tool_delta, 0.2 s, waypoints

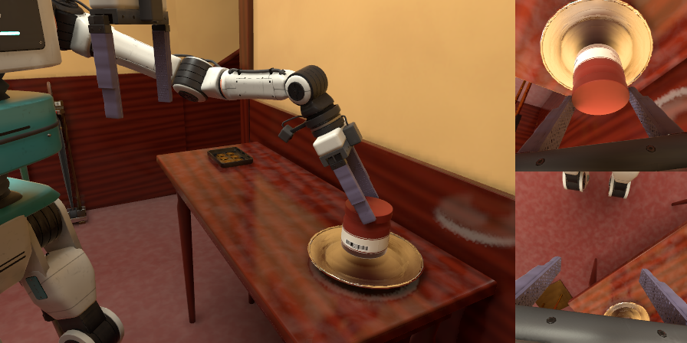R -189 116 625, 0 100 0, 33 0 94, 128. L 214 323 666, 48 86 -17, 33 1 94, 88. Camera 448, 0 36 93, 100 0 0

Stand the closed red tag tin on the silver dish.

R500500500 L508500514500500500490
